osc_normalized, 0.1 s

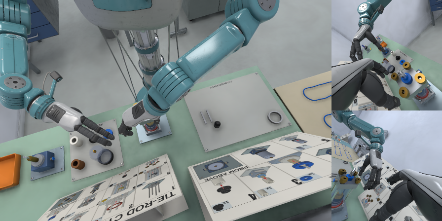R 524 -1 203, 4 47 -88, 44 78 44, 96, tips 15 -12 123, 21 106 124, 4 106 125. L 480 108 161, 0 0 -100, -41 91 0, 69, tips 15 -5 124, 22 -89 126, 4 -89 125. Base. Camera 658 256 669, -42 -15 -90, -14 99 -10

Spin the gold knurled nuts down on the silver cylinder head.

[0.000, 0.000, 0.000, 0.000, 0.000, 0.000, -1.00, 0.000, 0.000, 0.000, 0.000, 0.000, 0.000, 0.000, 0.000, 0.000, -0.039, 0.079, 0.006, 0.000, 0.000, 0.000, -0.44, 0.000, 0.000, 0.000, 0.000, 0.000, 0.000, 0.000, 0.000, 0.000, 0.000, 0.000, 0.000]
